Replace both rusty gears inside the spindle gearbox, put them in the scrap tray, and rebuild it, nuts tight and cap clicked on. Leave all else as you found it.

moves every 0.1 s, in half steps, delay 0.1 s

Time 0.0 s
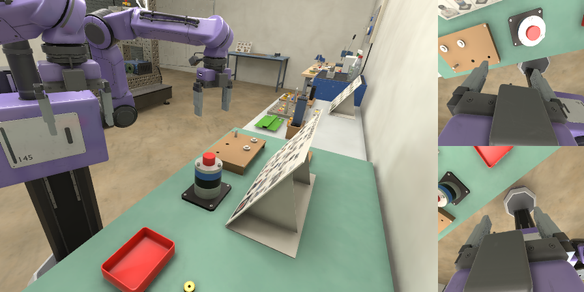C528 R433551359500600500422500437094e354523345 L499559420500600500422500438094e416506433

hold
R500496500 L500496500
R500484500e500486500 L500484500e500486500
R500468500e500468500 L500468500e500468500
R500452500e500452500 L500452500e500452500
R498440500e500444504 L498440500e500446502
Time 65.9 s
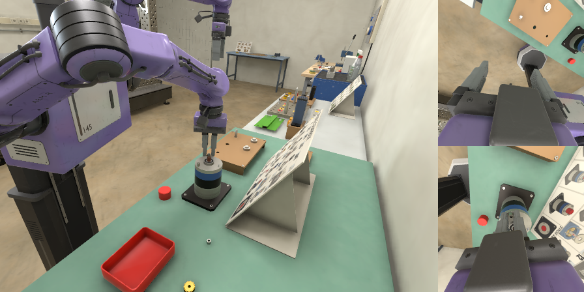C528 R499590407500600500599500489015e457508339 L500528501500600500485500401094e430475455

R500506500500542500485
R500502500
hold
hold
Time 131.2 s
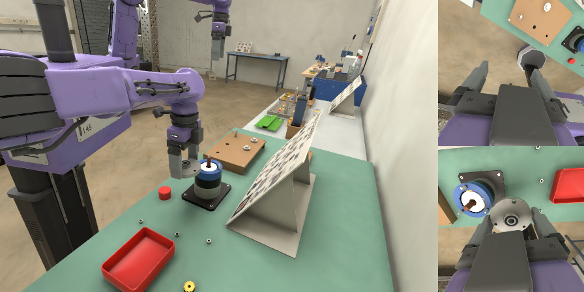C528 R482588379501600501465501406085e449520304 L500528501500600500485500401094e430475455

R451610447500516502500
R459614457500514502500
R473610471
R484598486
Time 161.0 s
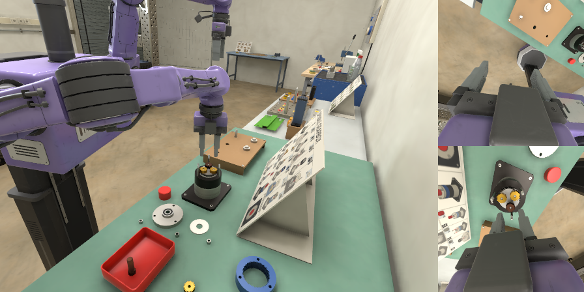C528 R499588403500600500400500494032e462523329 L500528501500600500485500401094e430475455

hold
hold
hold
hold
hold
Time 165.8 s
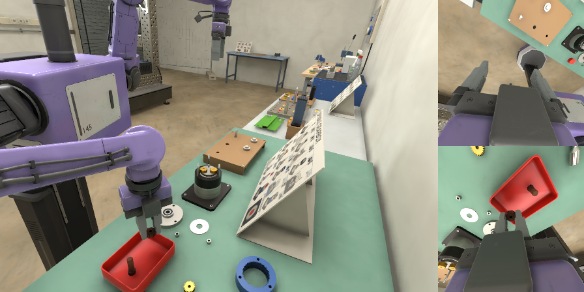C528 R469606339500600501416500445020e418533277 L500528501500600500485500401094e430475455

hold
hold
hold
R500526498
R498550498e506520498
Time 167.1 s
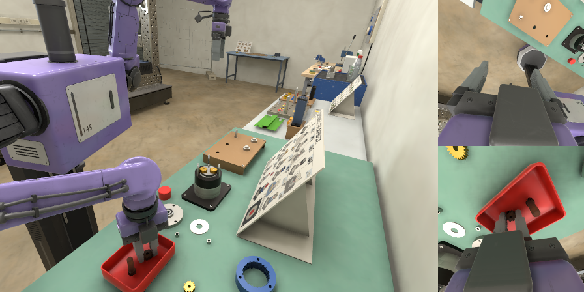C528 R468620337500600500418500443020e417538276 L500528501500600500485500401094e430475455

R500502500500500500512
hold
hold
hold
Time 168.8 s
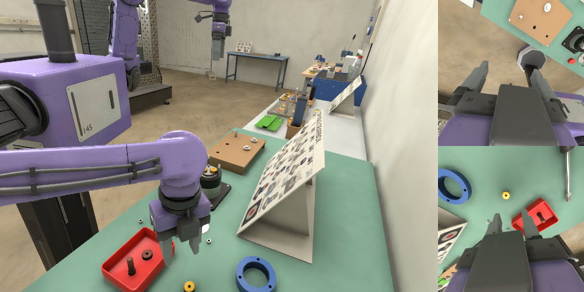C528 R492600322499600500413500450044e421531279 L500528501500600500485500401094e430475455

R504568496
R500546500
hold
hold
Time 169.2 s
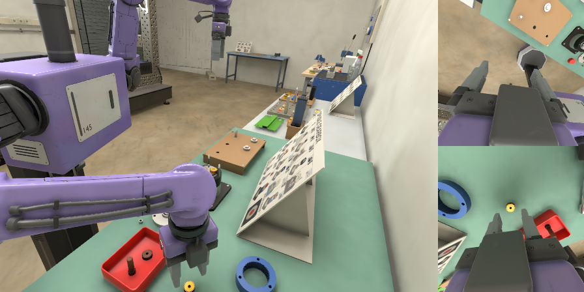C528 R495611320500600500413500451044e424534279 L500528501500600500485500401094e430475455

hold
hold
hold
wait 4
R500522500500504500488
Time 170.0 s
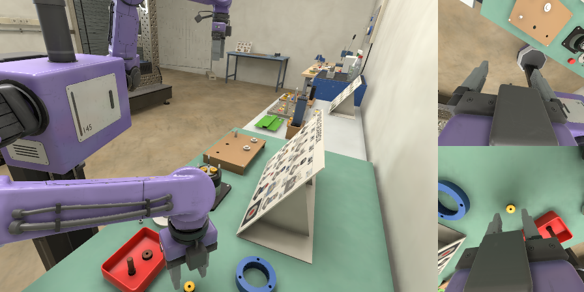C528 R495612320500600500413500451044e424535279 L500528501500600500485500401094e430475455

R500542500500506500500
R500550500
R502542500
R502526500
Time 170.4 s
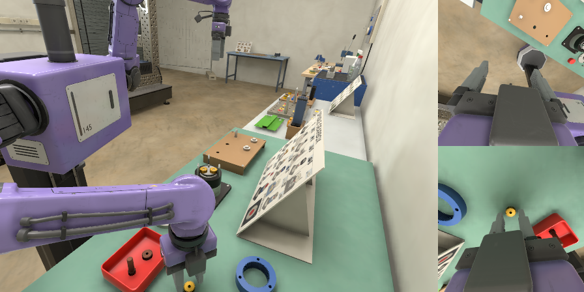C528 R495616320500600500412500453032e426536280 L500528501500600500485500401094e430475455

hold
R500502502500500500500
hold
R500500500500500500468
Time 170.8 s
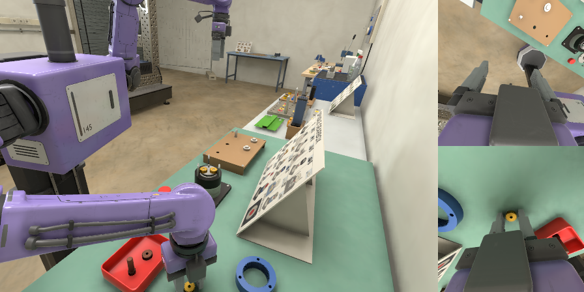C528 R495621320500600500412500453032e427537280 L500528501500600500485500401094e430475455

hold
hold
hold
R498498500
R498488500
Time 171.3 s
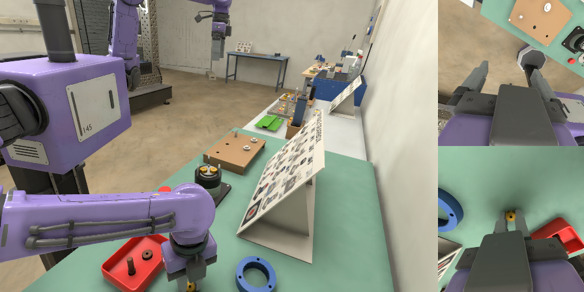C528 R495621320500600500412500453020e427537280 L500528501500600500485500401094e430475455

R500476500
R500468500
R500466500
R500476500
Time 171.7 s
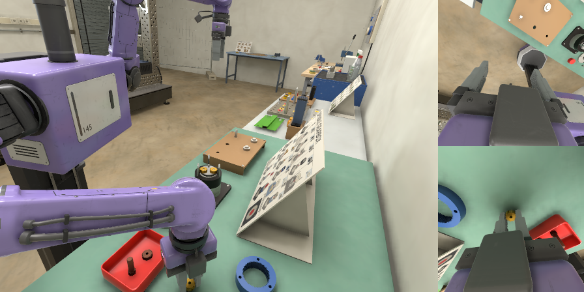C528 R495617320500600500412500453020e426536280 L500528501500600500485500401094e430475455

hold
hold
hold
R500466500
R500432502
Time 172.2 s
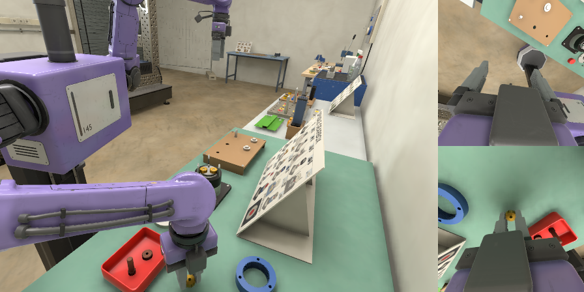C528 R495615320500600500412500453020e425535280 L500528501500600500485500401094e430475455

R500398514500502500500
R499388532500504502500
R503406568500508502500
R506436602498514502500
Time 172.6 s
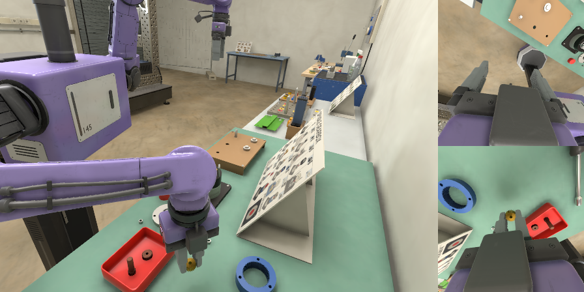C528 R495601322501600500411501454020e424530280 L500528501500600500485500401094e430475455

R507460628500516502500
R509472638500518500500e573482551
R507474640502518500500
R505476640502518500500
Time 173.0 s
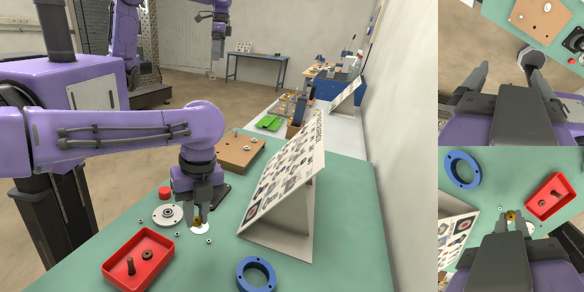C528 R496591341500600499408499462020e433525287 L500528501500600500485500401094e430475455

R505476640502518498500
R507476640502518498500
R507476642500518498500
R509476642502518500500
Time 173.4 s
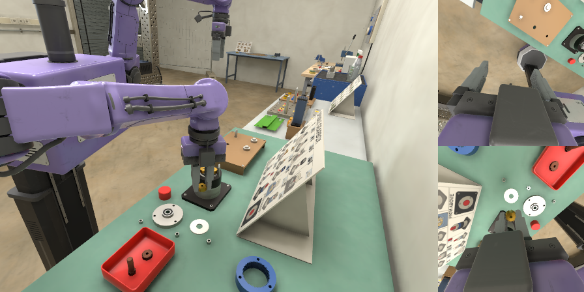C528 R497587365500600499404500472020e446522299 L500528501500600500485500401094e430475455

R507478642502518500500
R507482638502520500500
R505494626502518498500
R506506608502514498500
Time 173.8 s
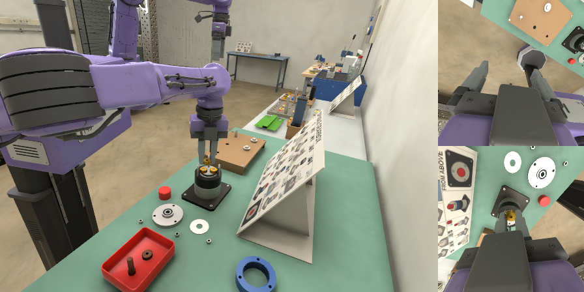C528 R498583389499600499401499483020e457520317 L500528501500600500485500401094e430475455

R505522572502510498500
R503530536
R504526510
hold
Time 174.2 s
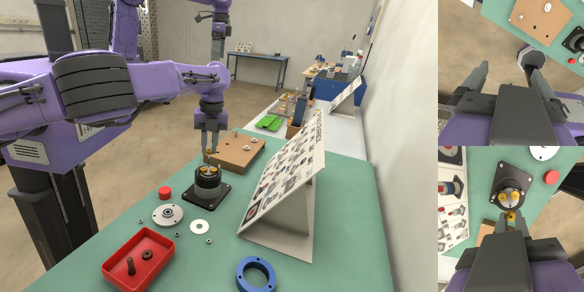C528 R499586404500600500401500490020e461522329 L500528502500600500485500401094e430475455

hold
hold
hold
hold
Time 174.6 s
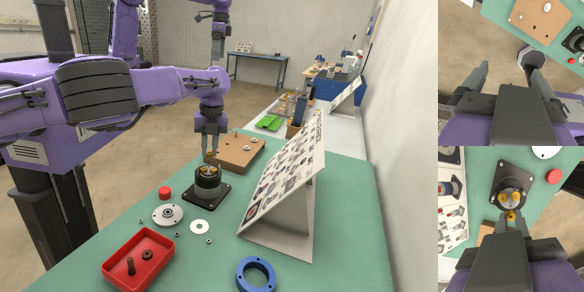C528 R499588403500600500401500490020e462523329 L500528501500600500485500401094e430475455

hold
hold
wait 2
R500514500
R500528500
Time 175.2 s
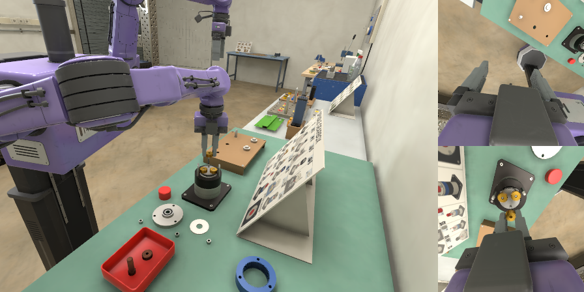C528 R499588404500600500401500490020e462523329 L500528501500600500485500401094e430475455

R500540500
R500542500
R500536500
R500528500
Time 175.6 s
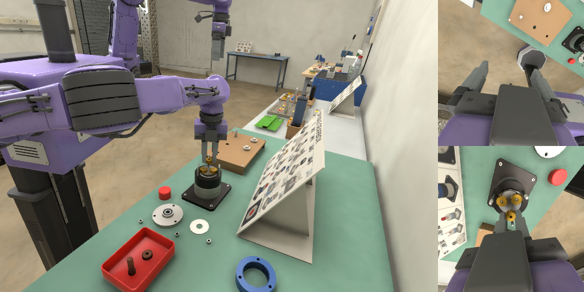C528 R499594404500600500401500490020e463525329 L500528501500600500485500401094e430475455

R500520500
R500516500
hold
hold
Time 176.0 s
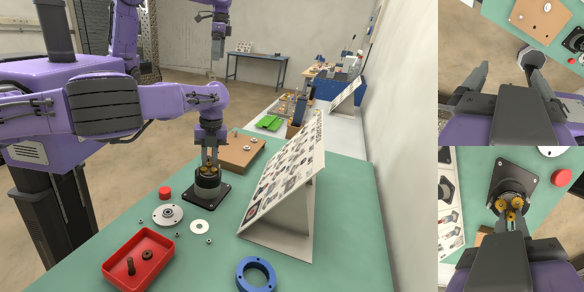C528 R499598404500600500401500490020e463528329 L500528501500600500485500401094e430475455

hold
hold
R498500500500500500511 L510526496500500500460
L522556490500500500460
R500500500 L536588485500500500460
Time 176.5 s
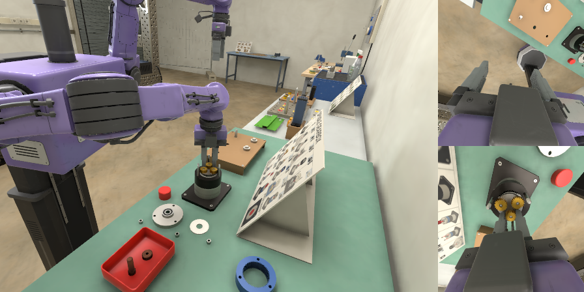C528 R499598404500600500401500490031e463528329 L500529501500600500485500401094e430475455

R502496500 L544606483
R502470500 L548618481e554520489
R498442496500498500500 L548620481e560524491
R482422476500492500500 L548622481500500498460e564528493
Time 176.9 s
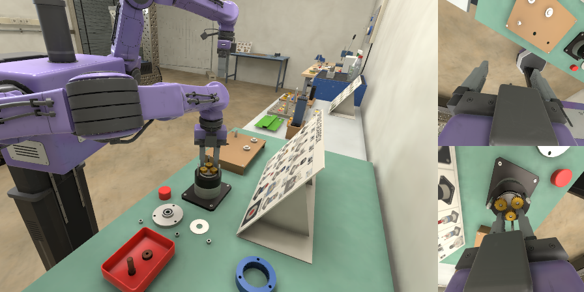C528 R499597404500600500401500490031e463527329 L507546499500600500485500401088e437478454

R463422449500482500500 L548620479500500498481e566532497
R444440421500474500500 L548620479
R432462401500468500500 L548620477
R428476393500466502500 L548620479
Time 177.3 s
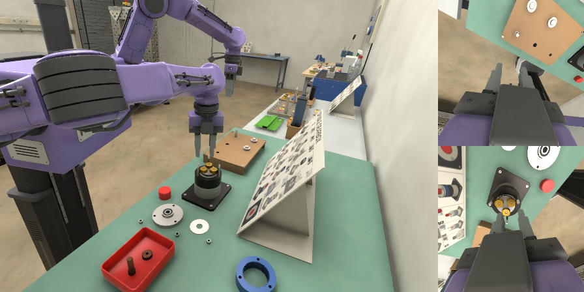C528 R494584397501600500402501482031e458520321 L516567495499600500485499401038e449483454

R424482390498464502500 L546620479
R424484390498464502500e422500394 L540610483e562550503
R422484390498464502500 L532596489e554548501
R422484388498464502500 L520574492
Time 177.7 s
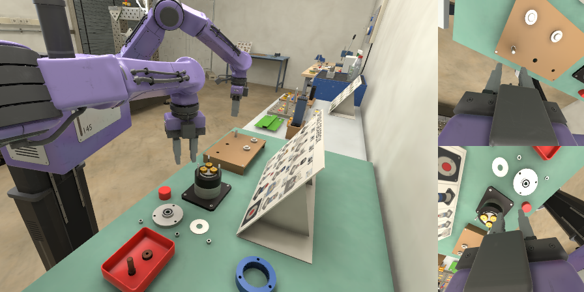C528 R482581378501600501407501462031e447518302 L524587492499600500485500401038e460491455

R422484388498464502500 L510552496
R422484390498464502500 L502528498
R424484392498466502500 L500512500
R430486403498468502500
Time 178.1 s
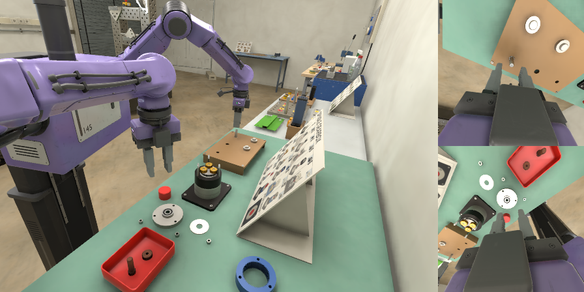C528 R470578359501600500417501444031e428520286 L526597491500600500485500401038e466496456

R440488415498472502500
R453490435498478502500
R467494455498484502500
R482496476
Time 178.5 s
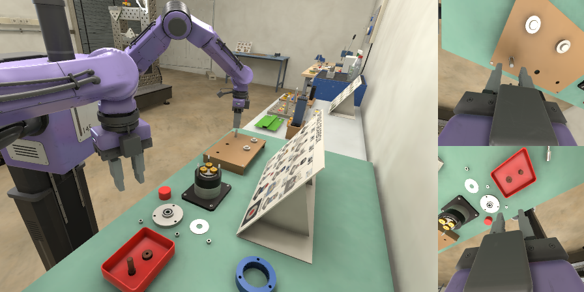C528 R459575344501600501428501431031e410526276 L526598491500600500485500401038e466496456

R492500488
R498500496
hold
hold
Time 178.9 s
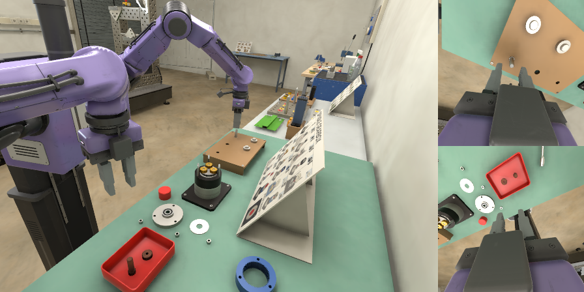C528 R457575341500600500431500428031e406529275 L526598491500600500485500401038e466496456

L500512498500522500487
L502526496500540500500
L502536496500538500500
L502538498
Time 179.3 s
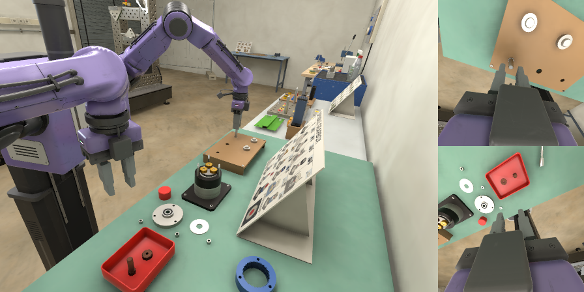C528 R457575341500600500431500428031e406528275 L526600491500600500471500404025e466497457

L500532500
L500526500
L500516500
L500508500500500500475
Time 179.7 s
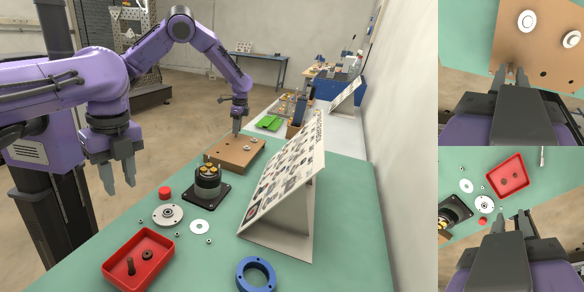C528 R457575341500600500431500428031e406528275 L526606491500600500466500406025e469499458

hold
hold
hold
L500498500
L500488500
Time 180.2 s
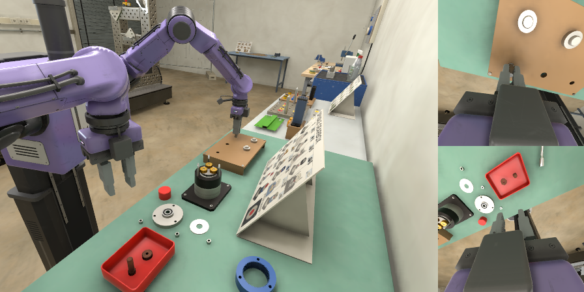C528 R457575341500600500431500428031e406528275 L527606491500600500466500406010e469499458

L500476500
L500468500
L498466500
L498476500
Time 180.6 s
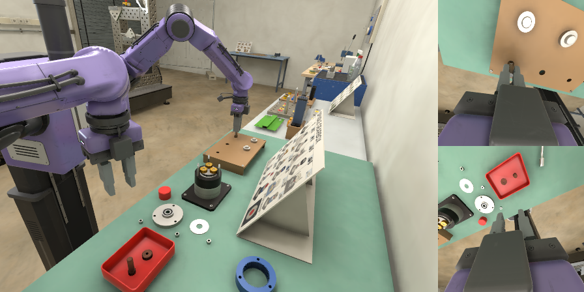C528 R457575341500600500431500428031e406528275 L527603491500600500466500406010e468498458

hold
hold
hold
L500470500e490492490
L498442494
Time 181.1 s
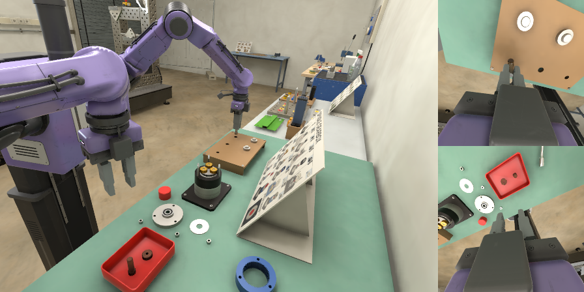C528 R457575341500600500431500428031e406528275 L526600491500600500466500406010e467496458

L491424466500498500500
L479428432500496500500
L470446399500494502500
L464464383500492502500e439462457
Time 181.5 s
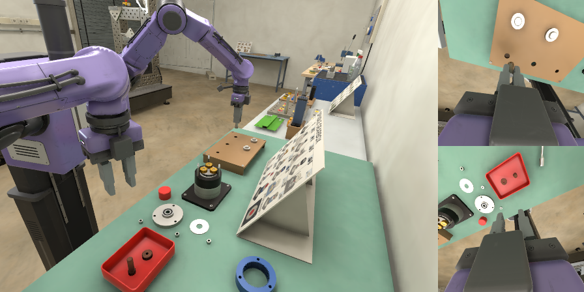C528 R457575341500600500431500428031e406528275 L525590486501600500467500406010e461492453

L463476375500492502500e438462477
L463480373500492502500e440462495
L461480371500492500500e444466501
L461480369498492500500e450470505
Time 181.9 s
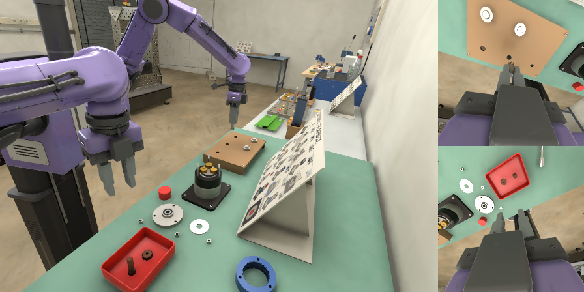C528 R457575341500600500431500428031e406528275 L519585466500600501471501404010e450485447

L461480369498492500500e458476509
L463482369498494502500e468482511
L463482369498494502500e476486514
L463482369498492500500e486490514
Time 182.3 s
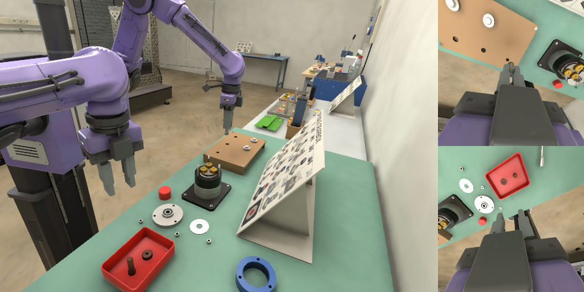C528 R457575341500600500431500428031e406528275 L513581444500600501476501403010e442481447

L461480369498492500500e494492512
L461480369500492500500e502498510
L463478369498492500500e510502506
L463482373498492500500e520508502
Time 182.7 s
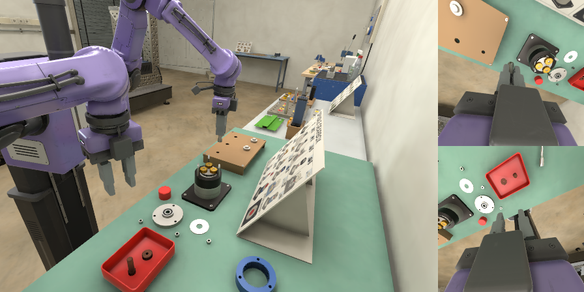C528 R457575341500600500431500428031e406528275 L506578422500600501480501402010e440480449

L466494385498494500500e522512492
L472508405498494500500e526516487
L483522440e528518491
L491530470e524514496
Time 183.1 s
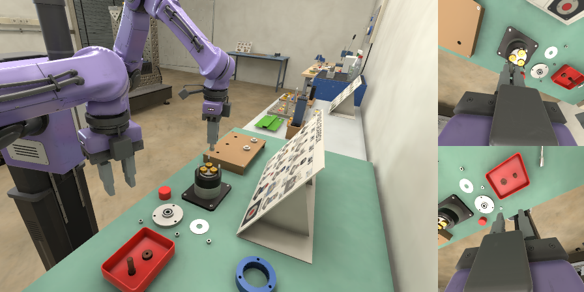C528 R457575341500600500431500428031e406528275 L501577402500600501484501401010e443481448

L498524492
hold
hold
L498500500
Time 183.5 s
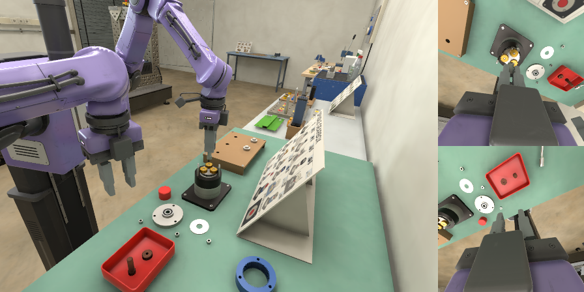C528 R457575341500600500431500428031e406528275 L500581398500600500485500401010e446483447

hold
hold
hold
hold
hold
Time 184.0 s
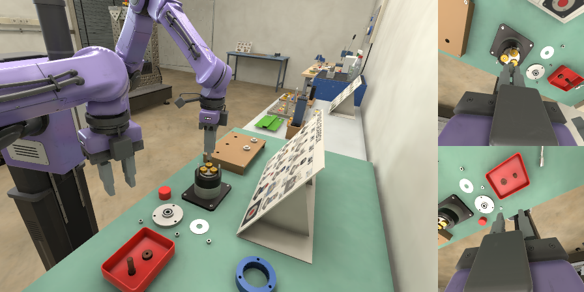C528 R457575341500600500431500428031e406528275 L499581398500600500485500401010e446483447

L500514500
L500528500500498500500
L500540502
L500540500500498500500
L500536500500498500500
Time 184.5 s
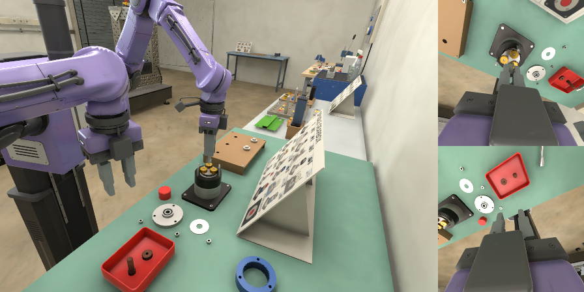C528 R457575341500600500431500428031e406528275 L499585398500600500486500401010e448484446

L500530500
L500520500
L500514500
L500508500
